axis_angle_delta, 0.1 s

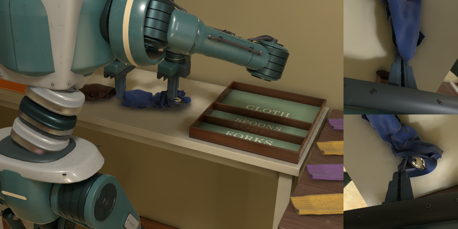R 393 -140 64, 11 9 -99, 98 -16 10, 3. L 399 34 26, -1 0 -100, -100 6 1, 3. Base. Camera -886 -650 719, 82 33 -46, 38 -93 1

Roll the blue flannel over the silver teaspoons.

right position: -1.6 0.8 -1.0; rotation: 0.21 -0.11 -0.97 6.7; gripper: 0.4
left gripper: 0.4
base: 0.0 0.0 0.0
